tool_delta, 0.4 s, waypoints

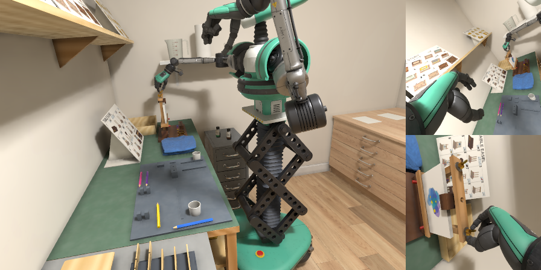R -322 245 1675, -29 86 42, -73 9 -68, 6, tips 15 31 124, 15 61 125, 6 44 75, -10 40 66, -21 39 60. L 42 -11 758, -37 87 33, 63 50 -59, 57, tips 15 -11 124, 23 -83 126, 6 -82 126, -10 -40 66, -21 -39 59. Base. Camera 1315, -3 34 94, 100 8 0

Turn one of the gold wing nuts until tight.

R498501501539517574499t500500500i500500500m500500500r500500500l500500500 L500501500501500500500t500499500r500500500l500500499 B500500500
